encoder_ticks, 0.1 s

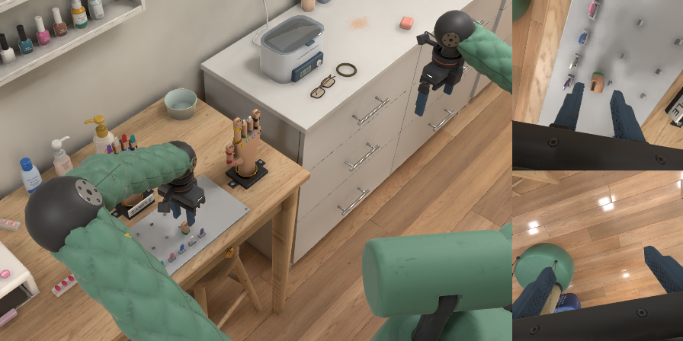R joints -66 83 95 120 102 -116 25, 464 -630 267, 0 0 -100, 0 -100 0, 110. L joints 127 12 -136 103 126 -52 166, 733 -23 62, 0 0 -100, 97 23 0, 34. Torso joints 483. Base. Camera -106 528 1313, 49 -47 -74, -68 -73 1
1298,2987,3126,3415,3211,729,2337,110,3493,2185,495,3220,3476,1457,3939,34,483,0,0,2048

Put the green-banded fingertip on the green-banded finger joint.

1298,2988,3127,3415,3211,729,2337,110,3486,2182,492,3219,3471,1463,3942,31,483,0,0,2048
